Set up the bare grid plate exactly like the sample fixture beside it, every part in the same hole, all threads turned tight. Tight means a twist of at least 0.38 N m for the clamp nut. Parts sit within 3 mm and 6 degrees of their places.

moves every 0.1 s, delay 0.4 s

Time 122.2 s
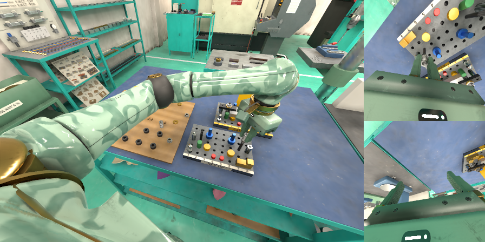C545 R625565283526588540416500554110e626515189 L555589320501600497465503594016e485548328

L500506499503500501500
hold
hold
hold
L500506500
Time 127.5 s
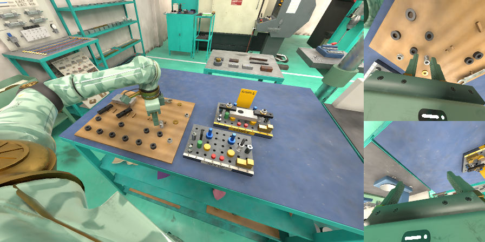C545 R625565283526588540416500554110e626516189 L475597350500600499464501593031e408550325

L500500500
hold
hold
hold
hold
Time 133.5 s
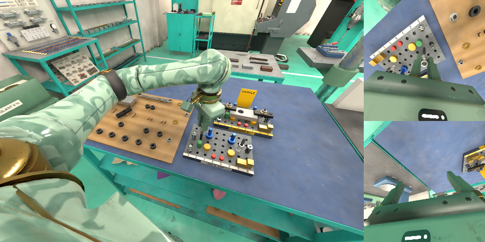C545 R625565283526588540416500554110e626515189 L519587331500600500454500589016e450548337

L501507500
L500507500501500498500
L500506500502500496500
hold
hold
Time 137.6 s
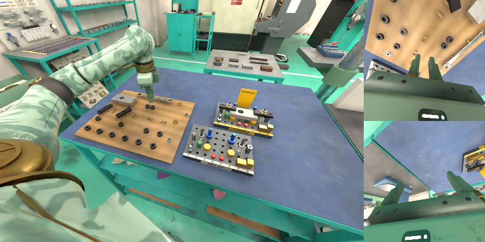C545 R625565283526588540416500554110e626516189 L462582371501600500497500600022e409549326

L449505534501510501500
L450507534501510500500
L460516528501510500500
L476530516501509501500
L488534507501506502500
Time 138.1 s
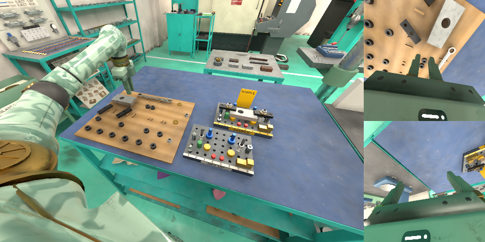C545 R625565283526588540416500554110e626516189 L431585392500600500518500598022e409551326

L496527503501503501500
L500516501501502501500
L500506500
hold
L500500500
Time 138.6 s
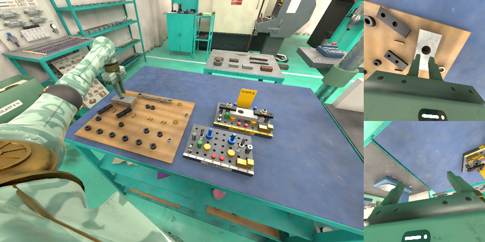C545 R625565283526588540416500554110e626516189 L421598398501600499530500596022e415555328

hold
L501500499500500500540
L500499499500500500540
L499499500500500500540
L500499500500500500515
hold
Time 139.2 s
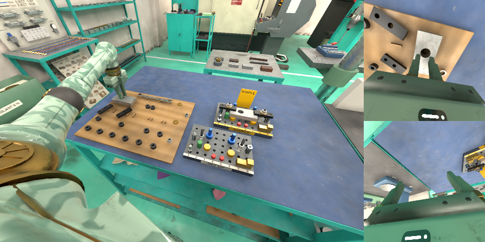C545 R625565283526588540416500554110e626516189 L421600399500600500531500595022e414556327

hold
hold
hold
L500506500500499499500
L500512500
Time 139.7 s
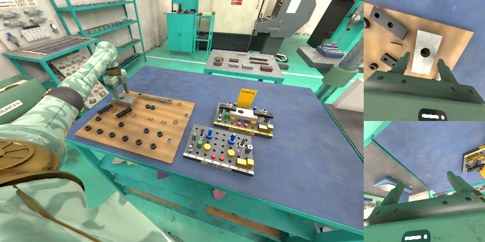C545 R625565283526588540416500554110e626516189 L421600399499600500531500595070e415556328

L500512499
L500509499
L500505500
hold
hold
hold
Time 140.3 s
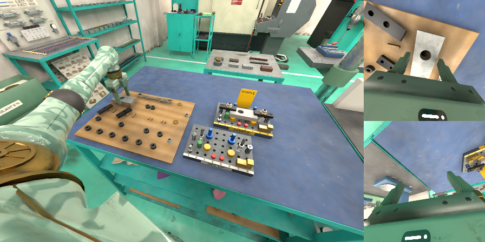C545 R625565283526588540416500554110e626516189 L421605399500600500530500595070e415558327

L499499499501500500460
L499499499501500500460
L500499499500500500460
L500499500500500500490
L500499500500500500490
L500499500500500500490
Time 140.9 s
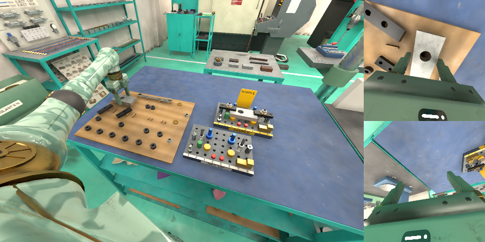C545 R625565283526588540416500554110e626516189 L421605399500600501530499595056e414558327

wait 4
L500488499
L500474499
L503459497
L509451493
L524459484
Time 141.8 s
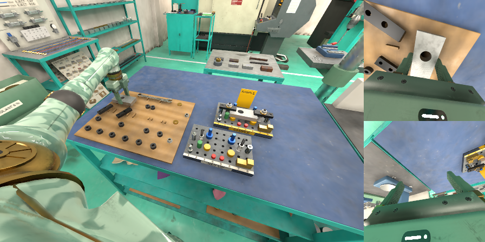C545 R625565283526588540416500554110e626515189 L422604398500600500530500595056e414557327

L541475474500500500500
L551488467
L554494464
L555496463
L555496463
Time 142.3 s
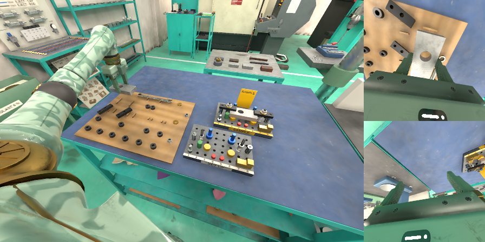C545 R625565283526588540416500554110e626515189 L432584392500600502530499596056e410551326

L556496463e514502508
L556496464
L556497464
L557496463
L556496463
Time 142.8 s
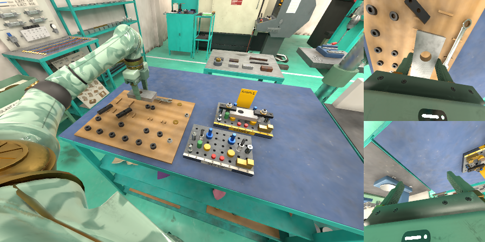C545 R625565283526588540416500554110e626515189 L462582372500600501530499596056e411551327

L556496463
L556496463
L557496462
L556495463
L555495463
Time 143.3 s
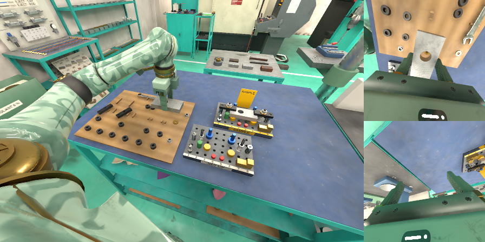C545 R625565283526588540416500554110e626515189 L492581353500600501530499596056e427549334

L555496463e555495501
L553499465e555499496
L541512473500500500500
L526524482
L512526490
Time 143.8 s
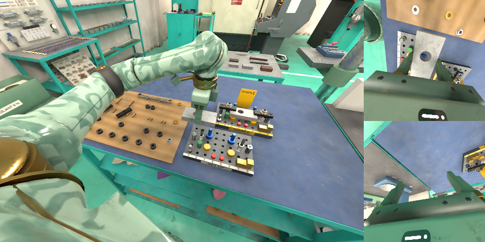C545 R625565283526588540416500554110e626515189 L526580331500600500530500596056e454545337

L504521496
L501511498
hold
hold
hold
